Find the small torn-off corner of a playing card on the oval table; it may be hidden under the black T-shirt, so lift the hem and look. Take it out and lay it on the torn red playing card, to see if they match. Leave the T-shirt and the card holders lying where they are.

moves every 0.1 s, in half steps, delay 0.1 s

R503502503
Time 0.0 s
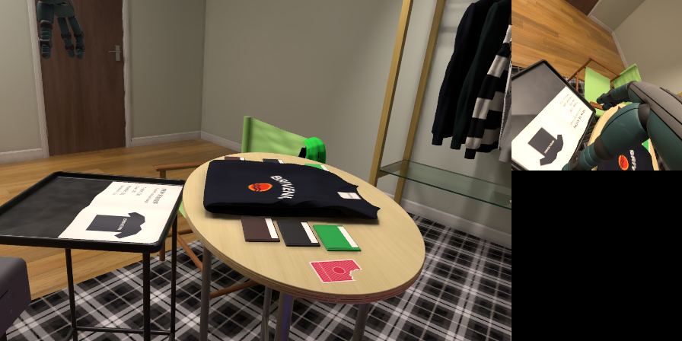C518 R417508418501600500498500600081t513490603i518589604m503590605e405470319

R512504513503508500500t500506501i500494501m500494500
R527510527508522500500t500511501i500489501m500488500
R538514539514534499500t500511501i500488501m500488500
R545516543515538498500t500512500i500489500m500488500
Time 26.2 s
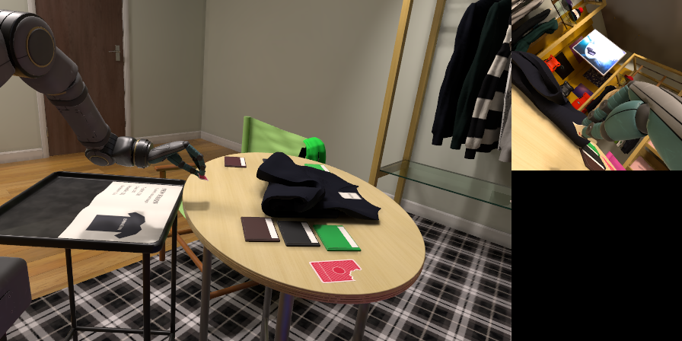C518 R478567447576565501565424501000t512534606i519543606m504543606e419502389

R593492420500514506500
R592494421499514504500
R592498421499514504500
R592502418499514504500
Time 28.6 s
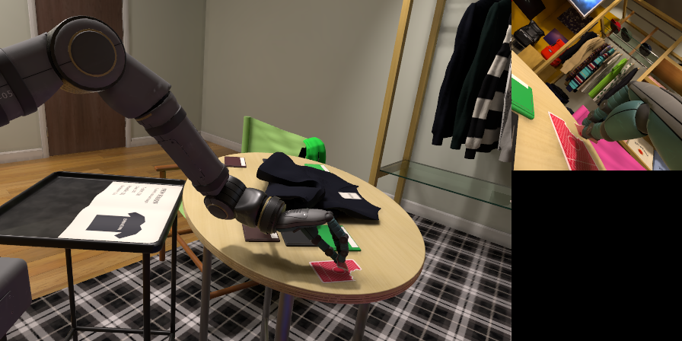C518 R544579388565573478569432477000t512534606i519542606m504543606e449508376

Rt501504499i499497499m500500499
R503508505t500503498i499499499m500499499
R500504506t500496499i499508501m500506499
R497502506t501502499i499502500m500499500
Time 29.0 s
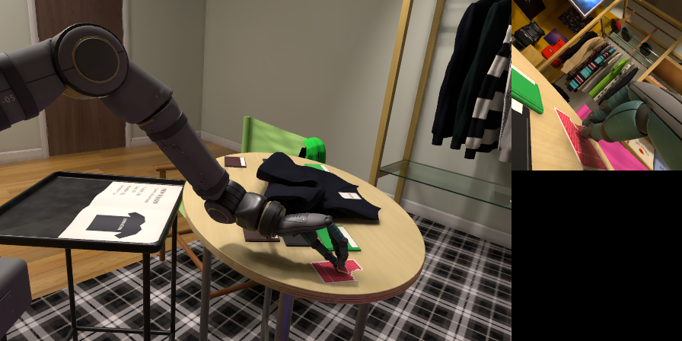C518 R544581388565573478569432477000t512533606i518542605m504544606e449509376

R492500506t501497499i499508499m500505500
R489500506t501500499i500504499m500501500
R486498509t500494500i500510500m500506500
R486494509t500489500i500512500m500510500
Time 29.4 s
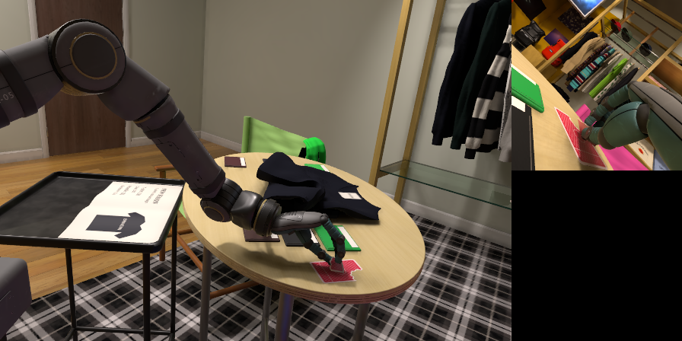C518 R541580389565573479569432477004t513531604i518548605m503548605e448508377

R484480509
R484468509
R491474508
hold
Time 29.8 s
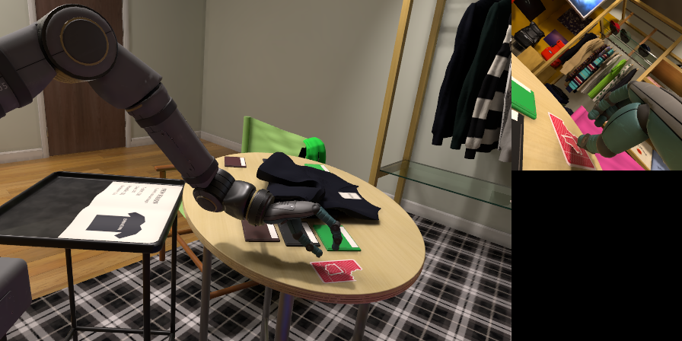C518 R538575390565573479569432477023t513522605i517557605m503557605e446504376

R503502503
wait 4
R504504501
hold
hold
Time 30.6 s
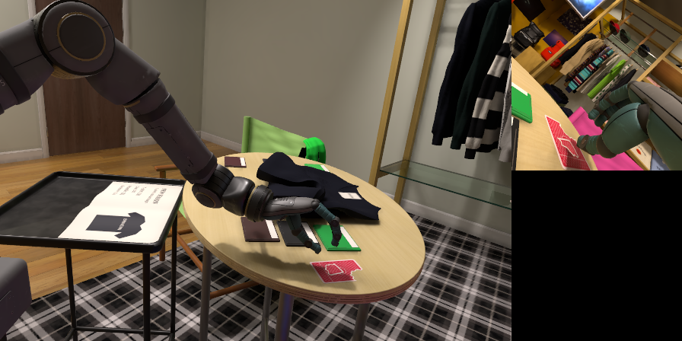C518 R538575390565573478569432477024t513521605i517558605m503557605e445503376

hold
R507474522501492501500t500498500i500502500m500503500
R510446543502484504500t500492500i500508500m500508500
R511432566502474507500t500490500i500510500m500510500
R513438579500468508500t500492500
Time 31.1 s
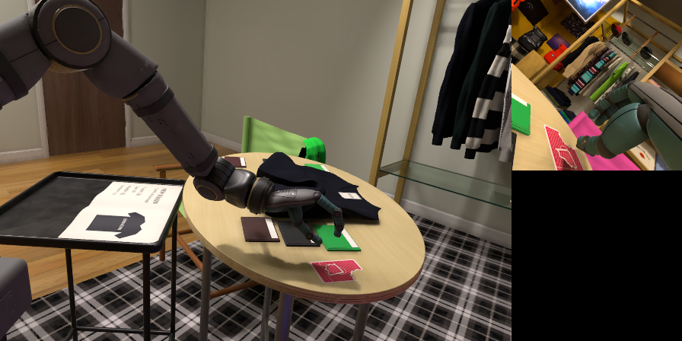C518 R539570393565574482571433480029t513519605i517560605m503560605e444500375

R516454587500464508500
R518468591500462508500
R518480594500460508500
R518484594500460508500
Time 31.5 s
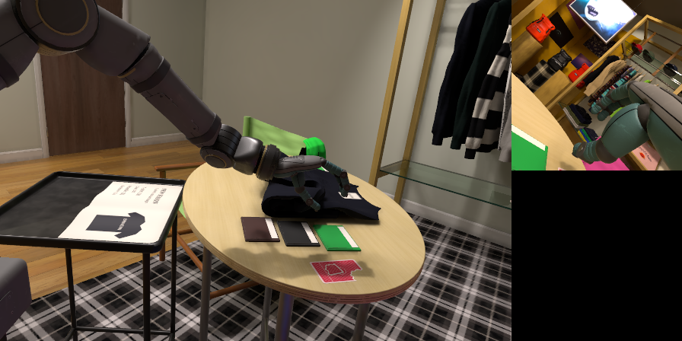C518 R541559412563578499578437499044t512511605i517568605m503568605e442496373

R518488597500460508500
R518490600499460510500
R520494606498460509500
R522498611499462507500
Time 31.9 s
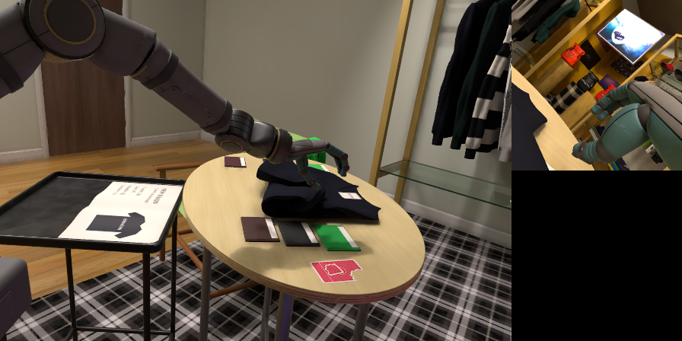C518 R543557427557581512579441517044t512511605i517568605m503568605e444499373

R522516608500466506500
R520534601499472504500
R518546585499478504500
R517548571500484503500
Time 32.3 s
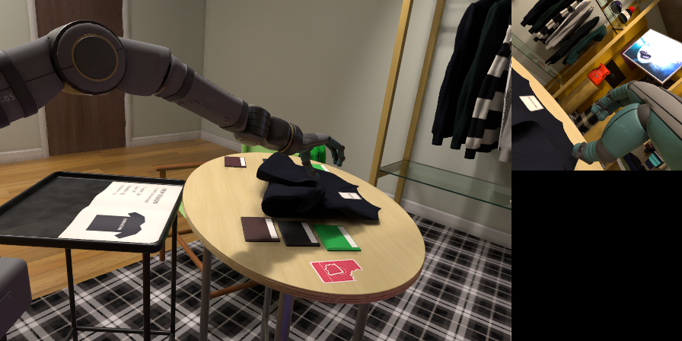C518 R545560448549584524575445537044t512511605i517568605m503568605e451515377

R515534546
hold
hold
hold
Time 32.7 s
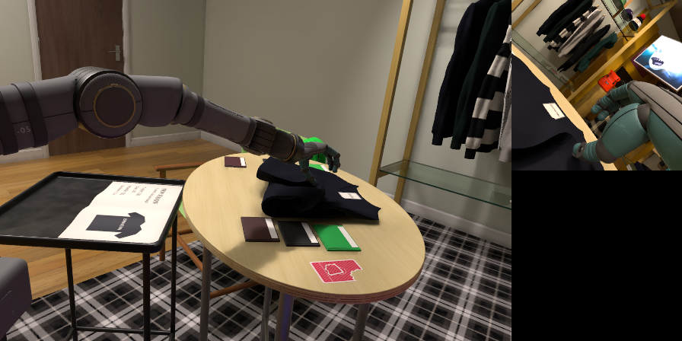C518 R546565454547584527574446540044t512511605i517568605m503568605e453522378

R513518512
R515534513499500501500
R516542515
R515542513
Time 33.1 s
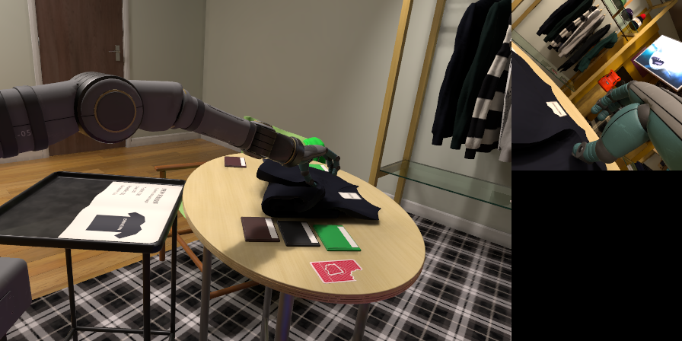C518 R546569455547584526574446541044t512511605i517568605m503568605e454526378

R515538513497498500500
R514532515
R515520513
hold
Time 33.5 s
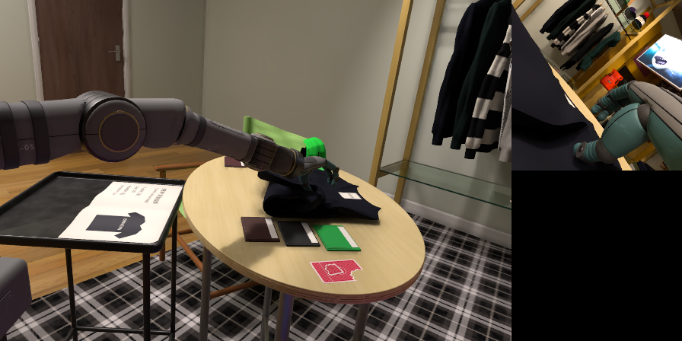C518 R547574455547585526574447542044t512512604i517568605m503568605e454532378

hold
Rt500503500i500497500m500497500
Rt500506500i500495500m500495500
Rm500495500
Rt500504500i500495500m500495500
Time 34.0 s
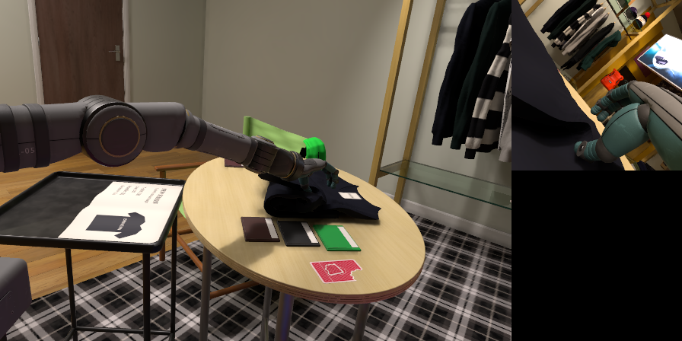C518 R547575455547585526574447542039t512514604i517566605m503565605e454532378

Rt500504500i500495500m500495500
Rt500504500m500495500
Rt500504500i500496500m500495500
Rt500504500i500496500m500495500
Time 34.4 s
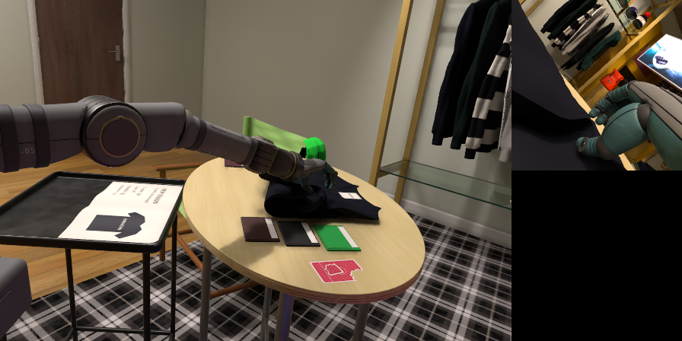C518 R547575455547585526574447542027t513520605i517559605m503559605e454532378

Rt500504500i500496500m500495500
Rt500504500i500496500m500495500
Rt500504500i500496500m500495500
Rt500504500i500496500m500495500
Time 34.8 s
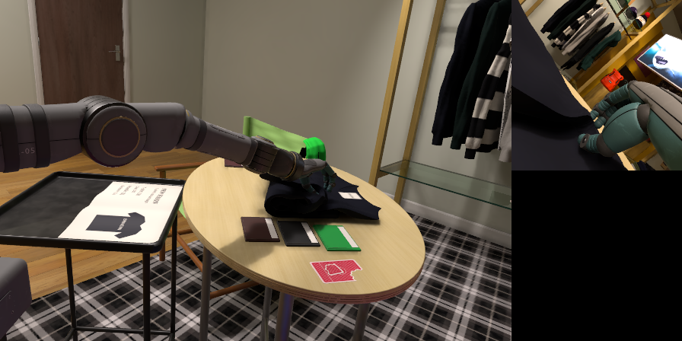C518 R547575455547585526574447542018t513523605i517555605m504553605e454532378

Rt500505500i500495500m500495500
Rt500505500i500495500m500494500
Rt500505500i500495500m500494500
Rt500506500i500495500m500494500
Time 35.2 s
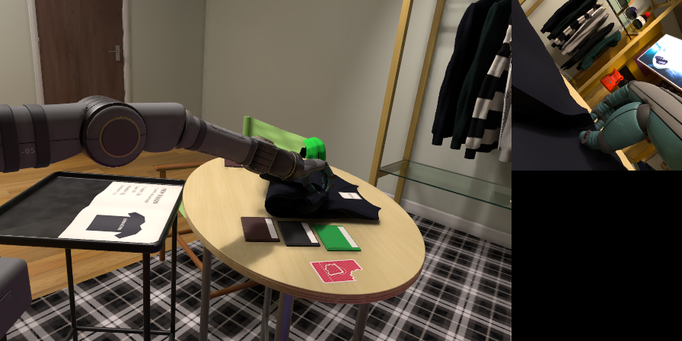C518 R547575455547584526574447542008t513528605i517550605m503547606e454532378

Rt499507500i500494500m500494500
Rt499507499i500494500m500493499
Rt499508499i500493499
Rt500505498i500492498
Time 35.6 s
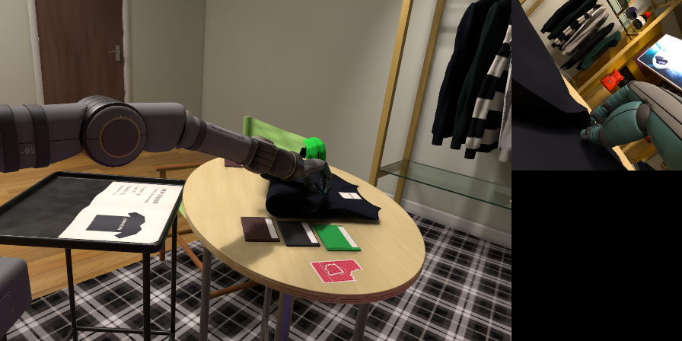C518 R547575455547584526574447542003t513529606i517547606m503543607e454532378

Rt500513496m501495497
Rt502524491i499487494m501491495
Rt503534485i498481491m501487493
Rt503536483i497480490m501486492
hold
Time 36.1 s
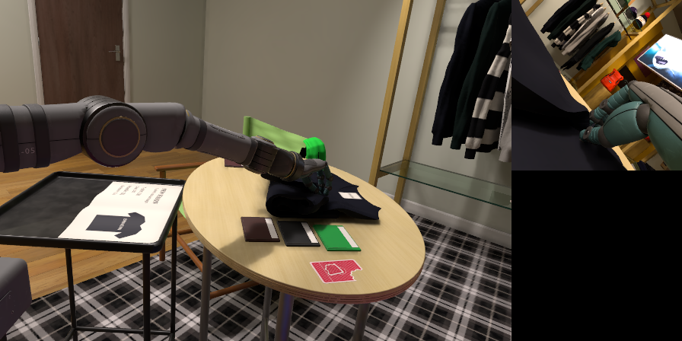C518 R547575455547584526574447542001t513529606i518543606m504542607e454532378

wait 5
R497480516499502501500
R481454518499506501500
R463434521499510501500
R452432521499512501500
